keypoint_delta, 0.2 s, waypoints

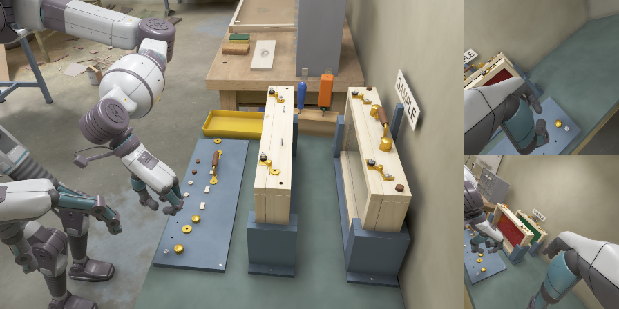R -281 436 360, 27 96 11, 90 -29 33, 119, tips 21 -14 152, 30 130 154, 6 130 155. L -212 643 614, -1 100 0, -93 0 37, 4, tips 24 -40 134, 27 -76 136, 9 -54 93. Base. Camera 783, -4 62 79, 100 6 0

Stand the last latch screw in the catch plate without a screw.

R500500500t500500500 L498552494506500500497500502t500500500i500500500m500500499 B500500500
